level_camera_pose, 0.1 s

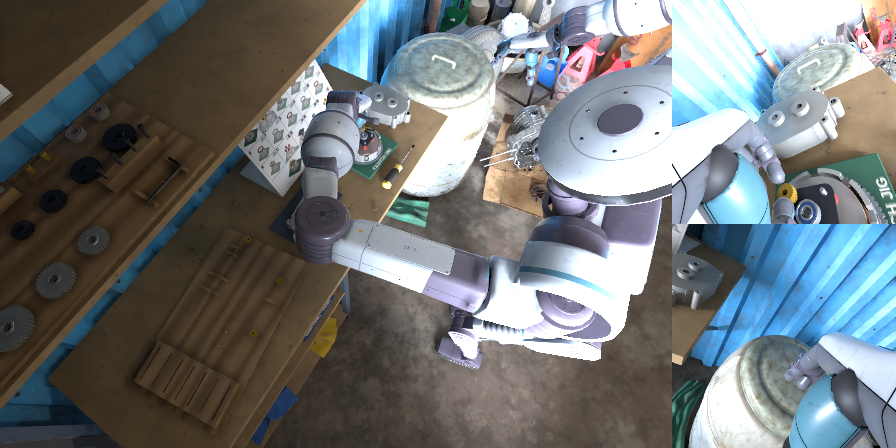R 560 1033 1072, 1 100 0, -68 0 73, 119, tips 21 -14 152, 30 130 154, 6 130 155. L 28 1085 891, 0 100 0, -30 0 -96, 8, tips 24 -38 134, 26 -78 136, 9 -54 93. Base. Camera 1185, -5 90 43, 100 5 0
R640758518501600500432500573119t500500500i500500500m500500500 L507771473500600500470500404008t500500500i500500500m500500500 B500500500

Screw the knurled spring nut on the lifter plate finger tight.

L507772473500600501494501400009i499499499
